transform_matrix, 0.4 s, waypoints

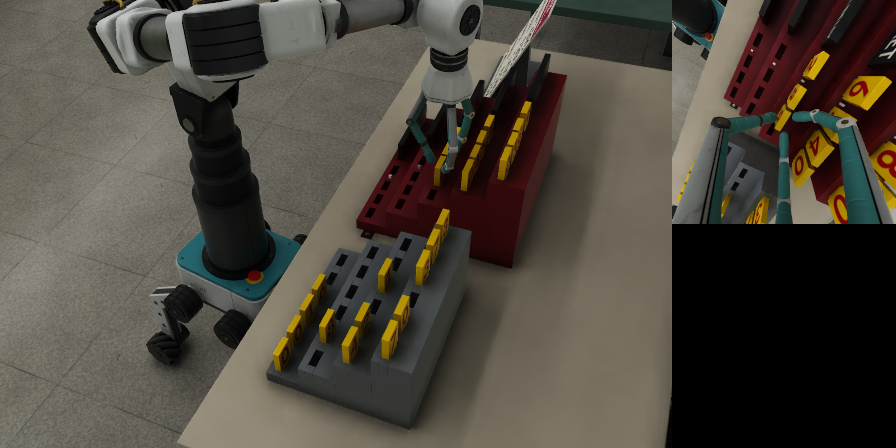R 570 -2 938, 0 1 -100, 99 17 0, 28, tips 0 -18 200, 18 11 200, -19 11 199. Base. Camera 985 -941 1772, -41 59 -70, 85 53 -5
matrix: -0.167 0.986 -0.003 0.570 0.986 0.167 0.006 -0.002 0.006 -0.002 -1.000 0.938; gripper: 0.028; thumb: 0.000 -0.018 0.200; index: 0.018 0.011 0.200; middle: -0.019 0.011 0.199
base: 0.000 0.000 0.000

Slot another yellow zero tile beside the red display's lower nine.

matrix: -0.159 0.987 0.000 0.600 0.987 0.159 0.000 -0.099 0.000 0.000 -1.000 0.997; gripper: 0.040; thumb: 0.000 -0.027 0.199; index: 0.023 0.013 0.200; middle: -0.022 0.013 0.199
